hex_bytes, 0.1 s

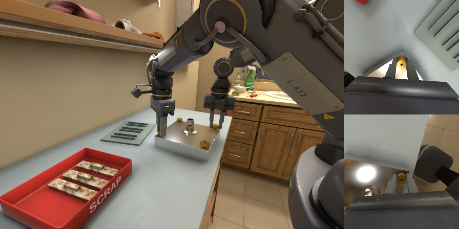R 184 238 599, 0 100 0, 99 0 -16, 24. L -31 238 528, 0 100 0, -41 0 91, 24. Base. Camera 301, 1 31 95, 100 -3 0

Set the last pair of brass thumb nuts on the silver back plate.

8017FB80280E801AA4D658008008008077F6A93D4F800800800
